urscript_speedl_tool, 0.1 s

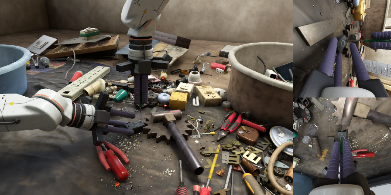R -14 280 586, 0 100 0, 96 0 -27, 11. L -51 356 564, 77 44 47, 38 -90 23, 40. Camera 388, 1 42 91, 100 -2 0

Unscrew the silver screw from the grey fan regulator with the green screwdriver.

speedl(in_tool([0.000, 0.000, 0.000, 0.00, 0.00, 1.69]), a=5) # right
rq_move(234) # right
speedl(in_tool([0.000, 0.000, 0.000, 0.00, 0.00, 0.00]), a=5) # left
rq_move(193) # left
